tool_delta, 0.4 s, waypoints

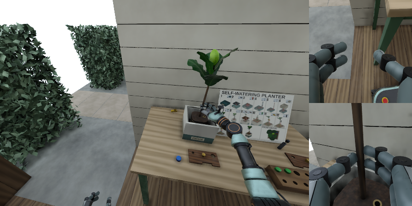R 334 448 608, -33 1 95, 95 0 33, 8, tips 0 -13 145, 12 12 147, -12 12 146. L -243 660 168, 6 63 77, 98 11 -17, 42, tips 0 30 146, 12 -29 147, -12 -29 146. Base. Head 0 35. Camera 1504, 0 57 82, 100 0 0

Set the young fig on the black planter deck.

R502499484500500500516t500491500i500510500m500510500 L500500500500500500501t500500500i500500500m500500500 B500500500
